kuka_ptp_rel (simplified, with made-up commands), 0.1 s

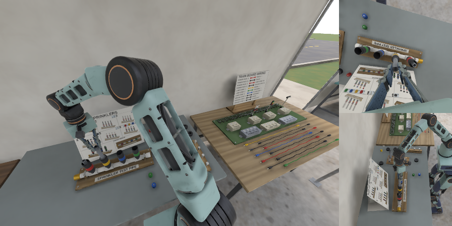R joints -20 36 29 84 -18 65 22, 460 347 258, 0 0 -100, -48 88 0, 18. Torso joints 406. Base. Camera 1 106 754, 74 -27 -62, -34 -94 0

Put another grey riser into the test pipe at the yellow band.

PTP_REL {A1 -0.28, A2 0.66, A3 -0.29, A4 0.40, A5 -0.29, A6 -1.01, A7 0.29}
GRIP(11.9)
